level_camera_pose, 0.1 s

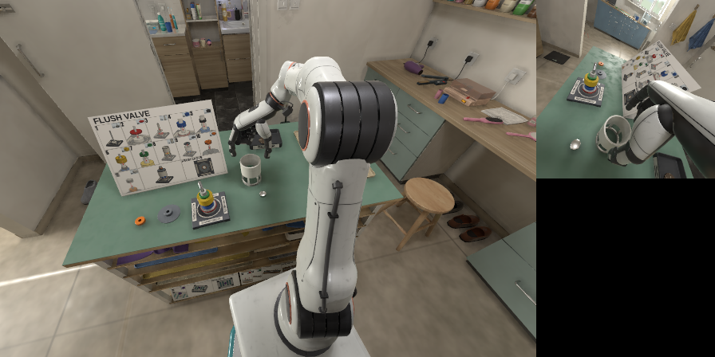R -67 503 574, -3 99 -14, -100 -2 6, 69, tips 21 5 177, 21 128 178, 9 62 105, -14 57 94, -30 55 85. Camera 647, 0 75 67, 100 0 0
R483626394497599486400498506069t500500500i500500500m500500500r500500500l500500500

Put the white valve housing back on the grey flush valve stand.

R483629393497599486400498506066t500504500i500497500l500500499
